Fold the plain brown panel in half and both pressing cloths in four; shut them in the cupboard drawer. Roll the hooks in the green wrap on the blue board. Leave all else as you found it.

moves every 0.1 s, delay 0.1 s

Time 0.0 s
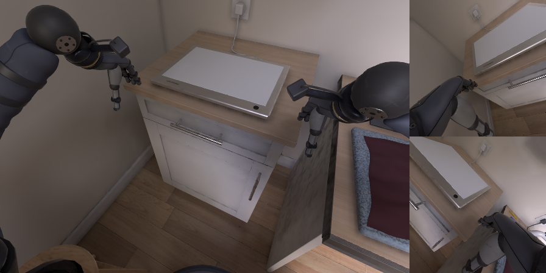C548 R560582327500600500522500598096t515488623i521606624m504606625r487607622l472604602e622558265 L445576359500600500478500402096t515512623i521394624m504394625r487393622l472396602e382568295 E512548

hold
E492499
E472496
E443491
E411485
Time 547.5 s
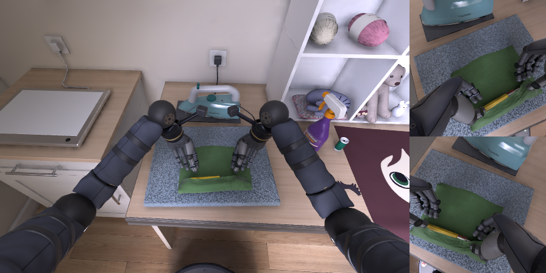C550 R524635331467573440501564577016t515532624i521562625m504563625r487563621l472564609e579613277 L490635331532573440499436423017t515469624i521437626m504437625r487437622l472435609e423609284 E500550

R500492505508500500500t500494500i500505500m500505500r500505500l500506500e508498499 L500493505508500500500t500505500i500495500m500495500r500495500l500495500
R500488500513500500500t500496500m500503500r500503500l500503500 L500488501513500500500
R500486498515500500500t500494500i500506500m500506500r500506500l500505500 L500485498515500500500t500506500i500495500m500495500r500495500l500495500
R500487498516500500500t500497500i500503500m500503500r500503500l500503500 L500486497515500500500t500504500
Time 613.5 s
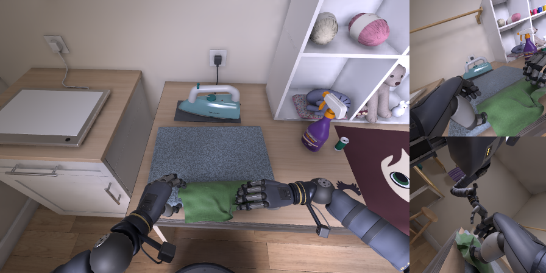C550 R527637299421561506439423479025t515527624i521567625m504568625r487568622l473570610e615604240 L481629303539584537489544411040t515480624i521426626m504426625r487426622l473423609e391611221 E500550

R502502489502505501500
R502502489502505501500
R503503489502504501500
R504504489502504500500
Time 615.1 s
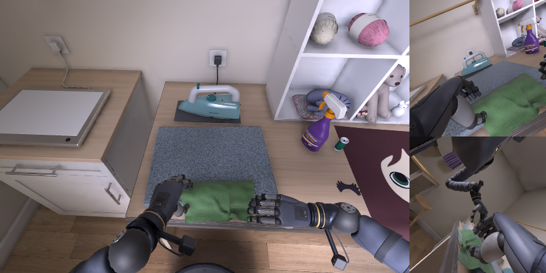C550 R535636293428566522431428490027t515526624i521568625m504569625r487569622l473571610e623592225 L488631303530591530492534406034t515477624i521429625m504427625r487428622l473426609e405621226 E500550

R511486513495504494500i500501500m500501500r500501500l500501500 L519504500492496507500t500493499i500504499m500502500r500503500l499503500
R512487513495504493500e513478511 L519505500492495507500t500500501i500501500m499500500l500502500e541515515
R512488513495504493500t500499500i500502500m500502500r500502500l500502500e513477511 L520505500492495506500t500496499i500503500m500502500l500502500
R510488515494507493500r500501500e511477510 L519506500492497505500t500502501i500500501m500503501l500501500
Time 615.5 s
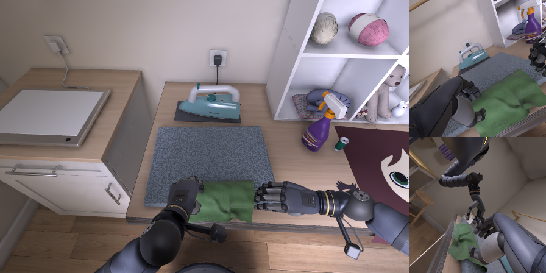C550 R540632297436574521425434499029t515525624i521569625m504569625r487570622l473571610e627586228 L495633303520595522496523403029t515474624i521431625m504428625r487430622l472428609e418627230 E500550

R509488516492510493500t500498500i500502500m500502500r500502500l500502500e510476509 L517506499493498505500t500497499i500501500m500501500r500501500l500501500
R508488517491512493500 L517506499493498505500t501492498i500503499m500502499
R508490517491512492500t500498500i500502500m500501500r500502500l500502500 L517507499492498505500t500501500i500501500m500501500r500501500l500501500
R509490517490511492500t500498500 L517508499492498505500t500499500i500502500m500502500
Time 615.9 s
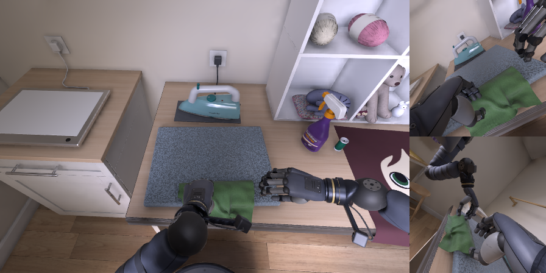C550 R545627304447582520419444518033t515523624i521571625m504572625r487572622l473573610e632576232 L502636302512599512498512401022t516469623i521434625m504431625r488431622l472429609e433630235 E500550

R509490518491511493500t500498500m500501500r500501500l500502500 L516508499493498505500t499505502i500499501
R507491516492512495500i500501500 L510508499495499503500t500503501i500499500
R506494512492512498500t500498500i500501500m500502500r500501500 L504508499497499501500
R505496511493512499500t500499500 L500508500
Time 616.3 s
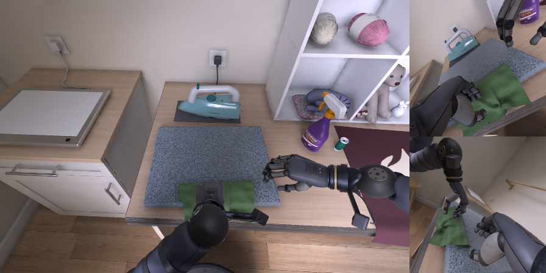C550 R548624311458589517419455538036t515521624i521573625m504573625r487573622l473576610e634567237 L507639301506600503500503400026t515473625i521433625m504432625r488432622l472430609e443630237 E500550

R505497512493512499500t500499500i500501500r500502500l500501500 L499508500499500501500
R505496512493511499500r500501500 L500508500498500501500
R505496512493511499500t500498500i500502500m500502500r500502500l500502500 L500508500
R504498510494512500500 L500505498499500500500m500500501
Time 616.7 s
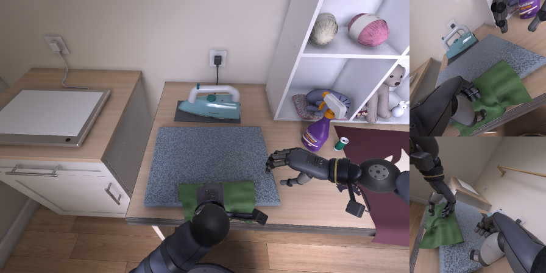C550 R551623316462591514427461556039t515520624i521574625m504574625r487575622l473576610e635563239 L507643301505600500500500400026t515474625i521433625m504433625r488432622l472430609e443630237 E500550

R504499509494513501500t500498500i500502500r500502500l500502500 L499502496
R503499508495512501500 L500501495
R503498508496511501500 L500501495
R502499505497508501500
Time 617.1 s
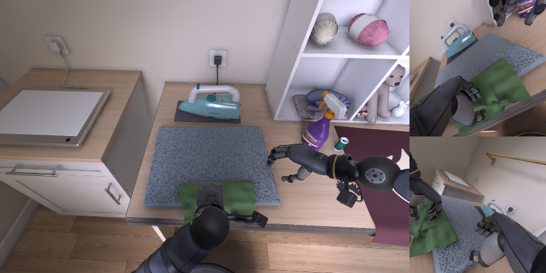C550 R553622320463592513438465571042t514518624i521576625m504576625r487577622l473578610e635562240 L507644300505600500500500400027t515474625i521433625m504432626r488432622l472430609e443630236 E500550

hold
hold
hold
Lm500501499
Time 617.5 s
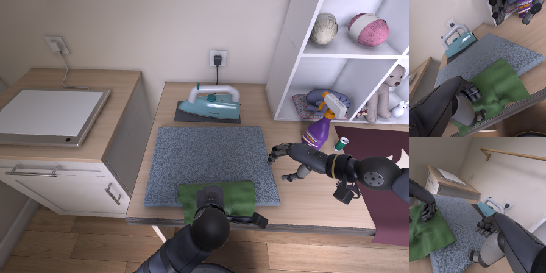C550 R553622321463592514442466574043t514518624i521576625m504576625r487577622l473579610e635561241 L507644299505600500500500400027t515474625i521433625m504432626r488432622l472430609e443630235 E500550

L500500499t500502500i500498500m500499499r500498500l500498500
L499494499
L499487500t500504500i500496500m500496500r500496500l500496500
L499483501
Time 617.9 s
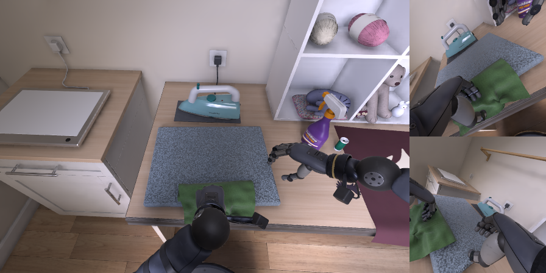C550 R553622321463592514442466574043t514518624i521576625m504576625r487577622l473579610e635561241 L507642299505600500500500400030t515476625i521431625m504431625r488430622l472428609e443630235 E500550

L499483501t500504500i500496500m500496501r500497500l500497500e506500509
L499488504t500504500i500496500m500496500r500497500l500497500
L499492508r500497500l500497500
L499494510t500504500i500496500m500496500r500496500l500496500
